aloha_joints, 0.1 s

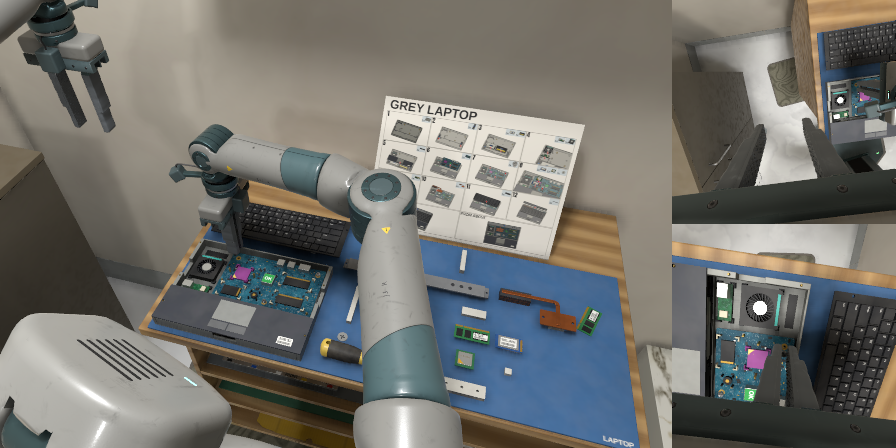R joints 95 0 -96 69 -83 86 -10, 651 102 881, 0 0 -100, 98 -19 0, 8. L joints 122 34 -105 60 111 -106 15, 698 340 1154, 0 -1 -100, -19 -98 1, 52. Torso joints 607. Base. Camera -56 -180 1696, 69 6 -72, 8 -100 0
[2.128, 0.593, -1.830, 1.054, 1.946, -1.846, 0.265, 0.40, 1.665, -0.007, -1.672, 1.210, -1.448, 1.503, -0.167, 0.06, 0.607, 0.000, 0.000, 0.000]

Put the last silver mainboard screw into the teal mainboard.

[2.128, 0.593, -1.830, 1.054, 1.945, -1.846, 0.265, 0.40, 1.638, -0.008, -1.687, 1.207, -1.468, 1.480, -0.168, 0.00, 0.607, 0.000, 0.000, 0.000]
